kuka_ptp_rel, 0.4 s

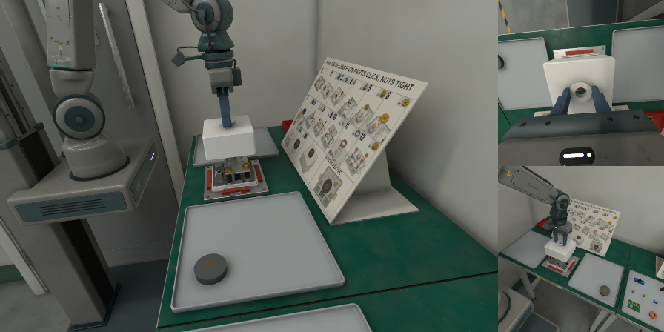R joints -22 11 -42 117 8 55 -25, 444 -112 175, 0 -1 -100, -1 100 -1, 41. Torso joints 450. Base. Camera 447 -750 376, 6 88 -47, 99 -11 -9

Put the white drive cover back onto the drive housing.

PTP_REL {A1 0.43, A2 0.06, A3 0.14, A4 0.72, A5 0.67, A6 -0.99, A7 -0.77}
GRIP(30.9)
